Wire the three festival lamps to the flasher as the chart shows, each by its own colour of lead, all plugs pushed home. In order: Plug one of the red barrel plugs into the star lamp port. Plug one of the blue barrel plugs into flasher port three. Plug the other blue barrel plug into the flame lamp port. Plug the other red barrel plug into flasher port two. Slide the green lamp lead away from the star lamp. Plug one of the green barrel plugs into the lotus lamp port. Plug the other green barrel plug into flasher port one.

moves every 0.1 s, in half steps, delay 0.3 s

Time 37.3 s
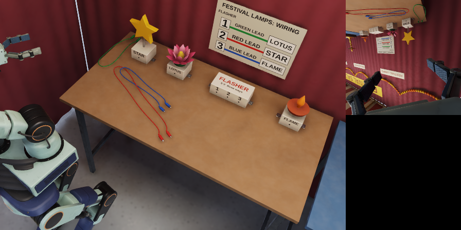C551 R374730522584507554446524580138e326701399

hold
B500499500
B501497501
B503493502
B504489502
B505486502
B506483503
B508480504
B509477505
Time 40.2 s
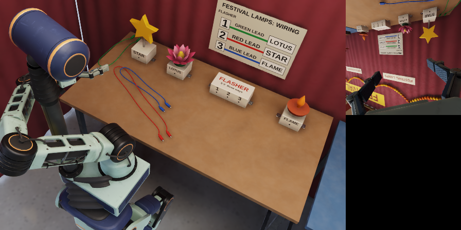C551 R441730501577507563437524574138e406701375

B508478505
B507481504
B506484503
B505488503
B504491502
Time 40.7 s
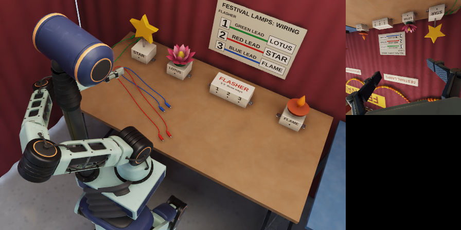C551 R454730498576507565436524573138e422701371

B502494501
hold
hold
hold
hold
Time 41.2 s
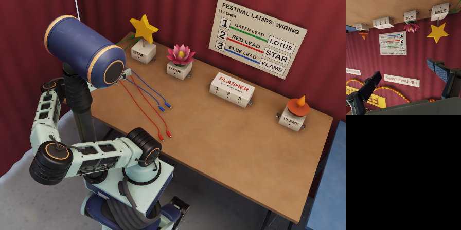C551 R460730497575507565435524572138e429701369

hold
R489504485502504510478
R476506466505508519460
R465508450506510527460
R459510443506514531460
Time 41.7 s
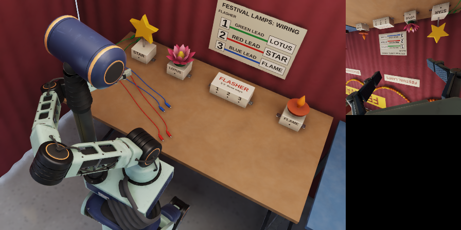C551 R460730497576507565435523573138e429701369

R456510440507516534460
R454508439507516534460e515500485
R455508437507516534465e513502484
R455508437507516534460e513502486
R455506437505516535472e513502486
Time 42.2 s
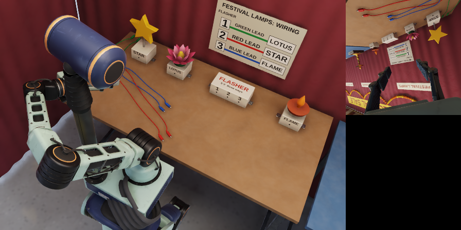C551 R450732482578525557441501580077e434699366

R455506437505516535500e512502488
R453506436507516534500
R454506439506516533500
R451504436505518535500
R453502436505518535500
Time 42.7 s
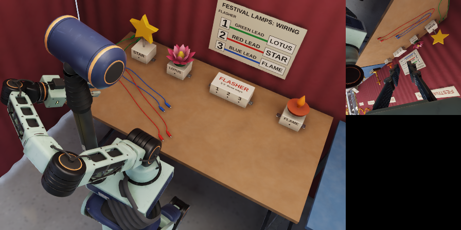C551 R438734466575544549454481587027e439700361

R454502435505518535500e508510486
R455502433503518534500e506512485
R458500436504518532500
R458498436503518534500
R460498435503518534500
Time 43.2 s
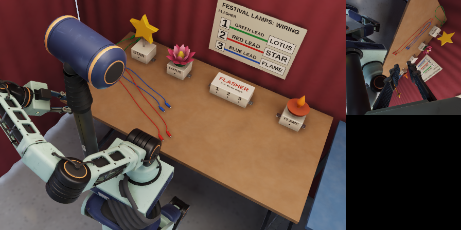C551 R424735447563566541479463591028e442701357

R464496432503520534500e516514478
R471494431503520534500
R475492431504518532500e535500480
R481490429501520533500e554482486
R485490428501520533500e565470491
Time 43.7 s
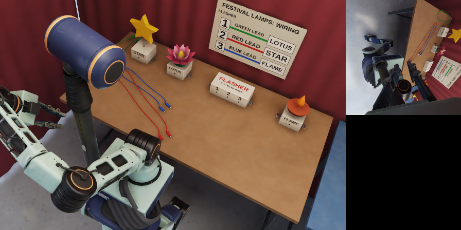C551 R414734429546582535507458590028e446704352

R494486428500522530500e574470490
R502484425500522530500e582474492
R512484427500522530500e589480490
R522482429500522530500e593486492
R529480432500522530500e598490494
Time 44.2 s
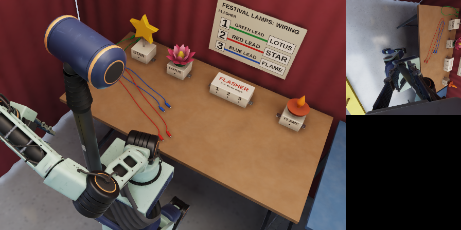C551 R410731409526592530536462585028e461700348

R537480433498524530500e603494498
R545480441498524530500e601500502
R549480447498522530500e602508507
R557478453496524529500e604512512
R562478461497524527500e603516518
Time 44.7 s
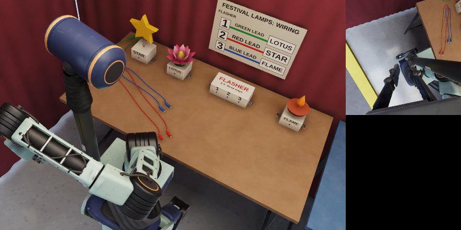C551 R418726390504596528563476574028e488697346

R567478470497524527500e598526516
R569478475497522527500e592536513
R572480485497522527500e593536522
R575480493497524527500e595534536
R575480502497524527500e590534543
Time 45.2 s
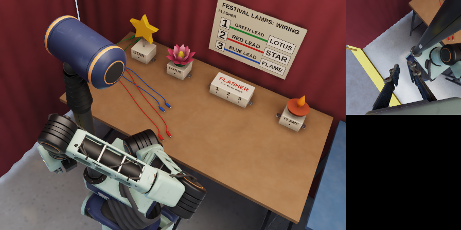C551 R434720379483595527581498558028e516702349

R576480511497524527500e586536548
R571480522495524526500e578534551
R570480530495524526500e572536555
R566480539495526526500e564534558
R561480546496526524500e555532554
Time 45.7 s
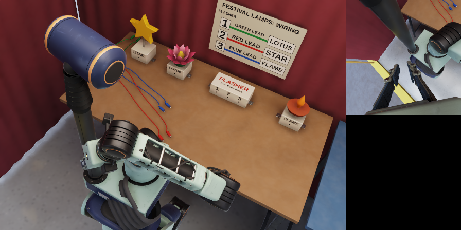C551 R455715379463588530589524539027e542712359

R555480559497528523500e539536532
R551482570498530521500e524542510
R542482579496532520500e511536496
R534480588497532518500e501520492
R524484597496534514500e496506489
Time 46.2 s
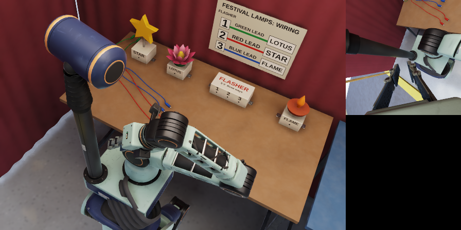C551 R470709390451580536587546518028e559723373

R521492598495536511500e491500485
R525500598494538508500e488498482
R531508596493538506500e487494484
R528514588492536503500e485486485
R522522581489536500500e478478480
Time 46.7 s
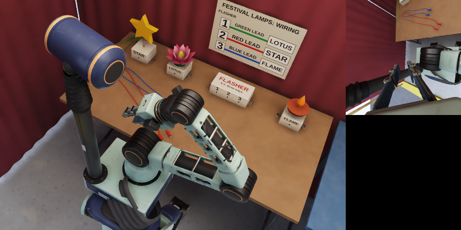C551 R480705418452574547579560486028e560728373

R520528576488536497500e471468477
R517530568487536494500e469464476
R518534564486536496500e466460479
R517536557486534496500e465460481
R518540554486536496500e463458484
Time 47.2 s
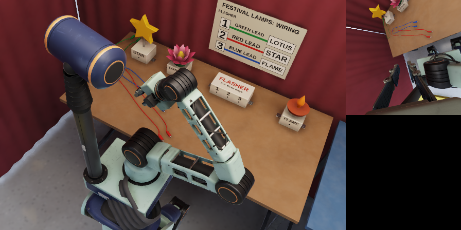C551 R487711441468579552568558454028e556723369

R518540549486534496500
R513526530493520497500
R505506509499506497500
hold
hold
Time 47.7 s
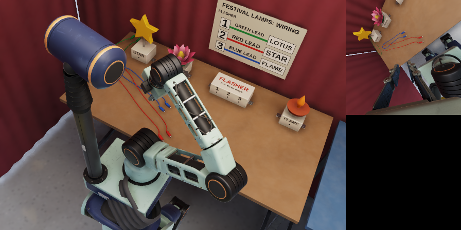C551 R491721455485587547551548428028e547711366

hold
hold
R492508514496510500500
R486516529489520500500
R479522539486528498500e453432513
R481526544486534498500e446426520
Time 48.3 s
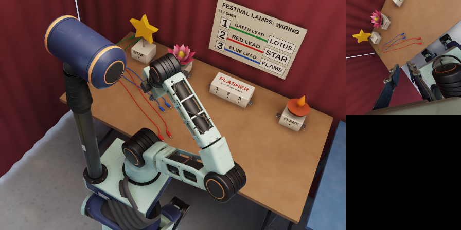C551 R491721455486587548551547428028e546710365

R482532547487534499500
R485538546487534501500
R490542544487534499500
R494544543487536499500e440440538
R498548540489536500500e444446544
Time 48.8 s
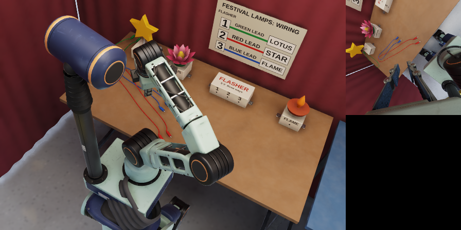C551 R487728466499592538529537412028e533692369

R503552538490536498500e444450545
R505556535490536498500e444454550
R507558534490536498500e444458554
R513560530491534496500e447464558
R515564526491534496500e450468561
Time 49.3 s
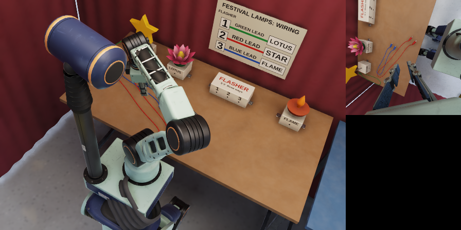C551 R485739476510596526501526403027e516675381

R517564520491536496500
R523568518491536496500
R525568513492536494500
R527568507492536494500
R529570504492536492500
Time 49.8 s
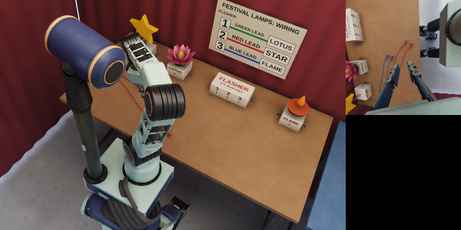C551 R489758485520598508466515407028e500665398

R532570501492534492500
R535572495492534492500
R535572489492536492500
R533568484493534491500
R534566482493532491500
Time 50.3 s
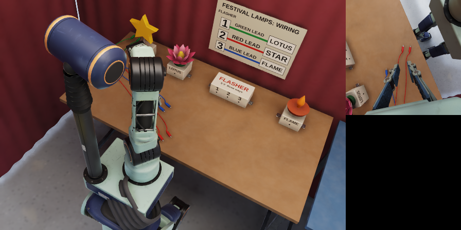C551 R497777487526596491437510423028e488662420

R529556482494526493500
R522540485496520494500
R510520491
R503506497
hold
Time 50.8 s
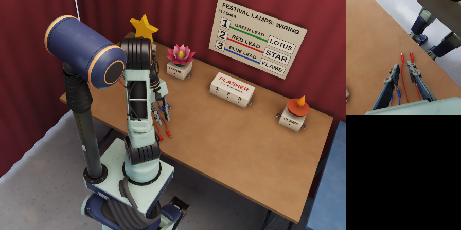C551 R506796483528593475417511445028e480665442

hold
R509524495500500500500
R515548489
R516552487e484518543
R514544488
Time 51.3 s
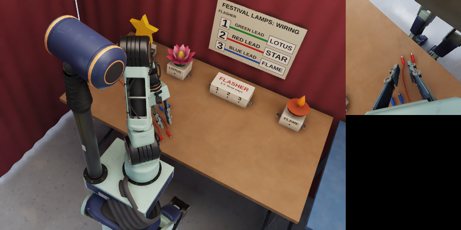C551 R507798482529592474415512449027e480666444

R509530493
R507520494
hold
R502506496500500500473
hold
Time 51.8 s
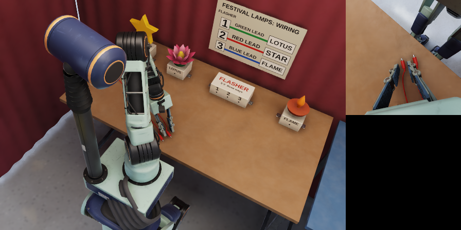C551 R511810479529592473415512449027e477670454

hold
hold
hold
hold
hold
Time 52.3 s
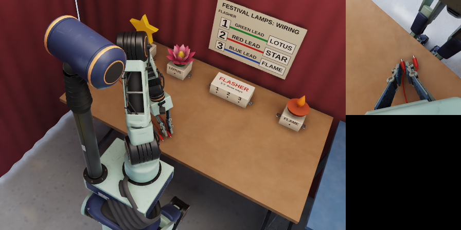C551 R511811478528592473415511449012e477670455

hold
R494482515499490502500
R485460530498478506500
R476452542496472509500
R472456551499468513500
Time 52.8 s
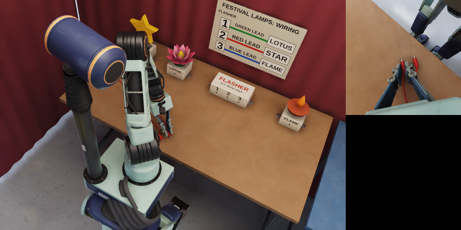C551 R511811478528592473415512449011e477670455

R469466556503466514500
R472476555506468516500
R469486556509468515500
R469492556512468514500
R469498556516468513500
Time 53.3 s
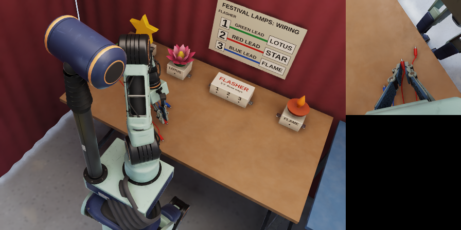C551 R506801489527594479428505431011e479667447

R472500555516468513500
R470502555517468512500
R469502556518468510500
R469502556518468510500
R469502556517468507500
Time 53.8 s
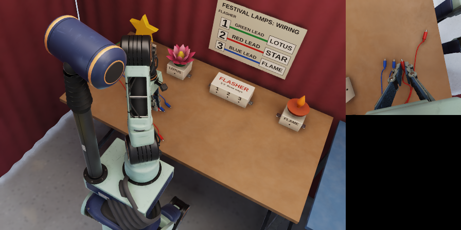C551 R496798506517599498455505411011e481666446

R469502558517468505500
R468500560516468503500
R467500562515466500500
R464502563513466495500
R465502566510464491500
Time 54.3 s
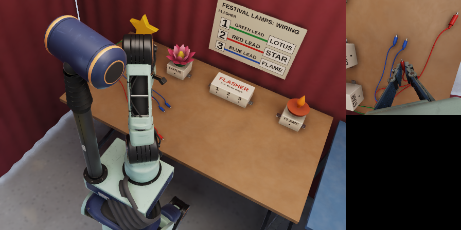C551 R488799521507598516483517403011e482667448

R466502564508466491500
R466502564506468487500
R464502565503468484500
R464502563501468483500
R466502564501466483500
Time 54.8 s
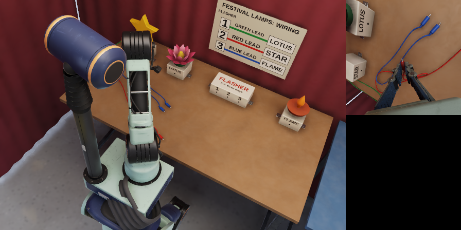C551 R478800539504596528516527405011e480671456

R466502564500466480500
R467502562500468480500
R468502565497468481500
R471506564497468481500
R481510566497468481500
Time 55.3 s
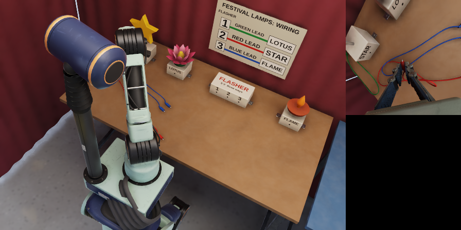C551 R469800556510595530549521416011e473678468

R490512565496468483500
R502516566496468485500
R512520564497470488500
R517518553498474490500
R518514538499482493500
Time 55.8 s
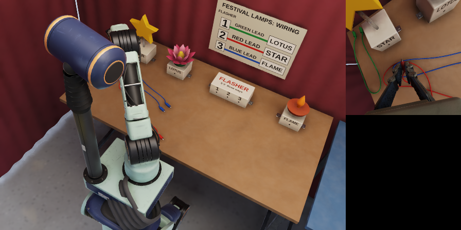C551 R462802572517594531573509432011e468690480

R509508519501490498500
hold
R500498500
hold
hold
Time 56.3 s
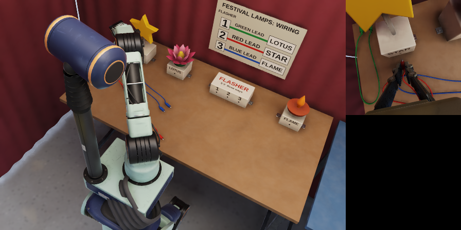C551 R466807586519593531587499451011e471699489

hold
hold
hold
hold
hold
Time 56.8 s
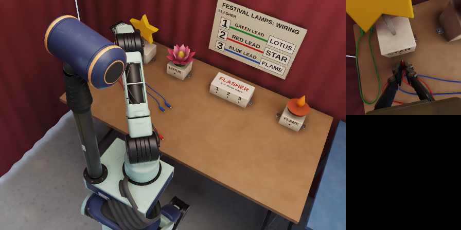C551 R466806586518593532587500451011e471699489

hold
hold
hold
hold
hold
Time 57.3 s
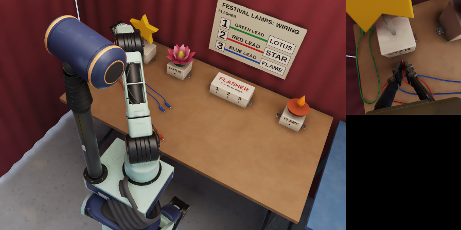C551 R466806586518593532587500451011e471699489

hold
hold
hold
R508500512497500501500
R515500520494500504500
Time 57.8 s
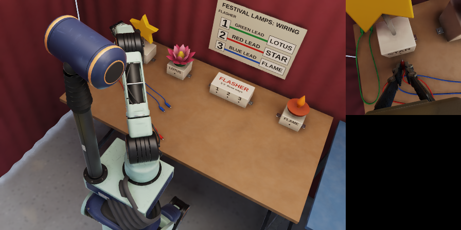C551 R466806586518593532587500451011e471699489

R514502519
R508502512
R505500509
R507500509
R509500510
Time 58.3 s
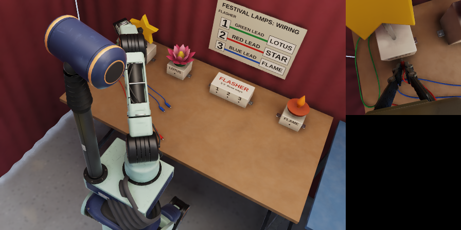C551 R468807589517594529587500451011e473702492

R510500513
R511500515
R512500518
R513500521
R513500521
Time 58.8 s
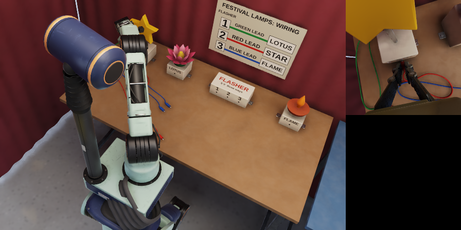C551 R469807591516594529587500451011e474704493

hold
hold
R508500508
R504500502
R503500499
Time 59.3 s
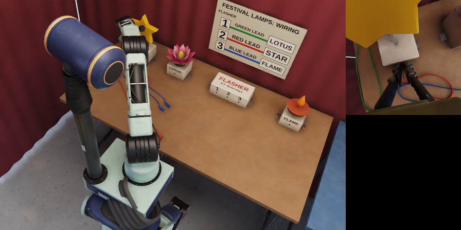C551 R469807593516595528587500451011e475706494

R501498498501502498500
R501498498
hold
hold
R501500498500500500516
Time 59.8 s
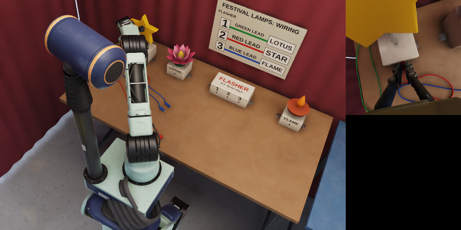C551 R469807592517594529587500450011e474705493

hold
hold
R498500499
hold
hold
R497488488500502500500
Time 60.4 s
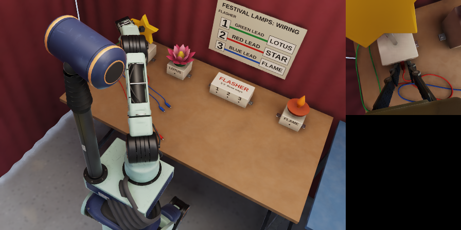C551 R470807592517594529587500450028e474704493

R491466470501506503500
R494450454503514508500
R505452443505524513500
R512464442506532516500
R516478448504534517500
